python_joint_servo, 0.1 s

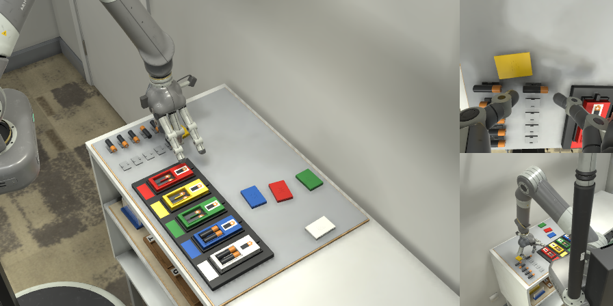R joints -40 42 -20 118 17 29 68, 496 163 58, 2 -6 -100, 28 -96 6, 57, tips 0 -42 176, 30 124 157, 0 39 179, -30 125 157. Torso joints 902. Base. Camera 299 -1163 1248, 19 70 -69, 96 -29 -2
arm.servo_j([-0.697, 0.726, -0.353, 2.051, 0.293, 0.507, 1.194])
arm.gripper.move(0.057)
arm.move_thumb(0.000, -0.042, 0.176)
arm.move_index(0.030, 0.124, 0.157)
arm.move_middle(0.000, 0.039, 0.179)
arm.move_ring(-0.030, 0.125, 0.157)
torso.move(0.902)
base.move(0.000, 0.000, 0.000)

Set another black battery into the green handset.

arm.servo_j([-0.690, 0.730, -0.346, 2.050, 0.300, 0.500, 1.192])
arm.move_thumb(0.000, -0.041, 0.176)
arm.move_index(0.030, 0.124, 0.158)
arm.move_middle(0.000, 0.039, 0.178)
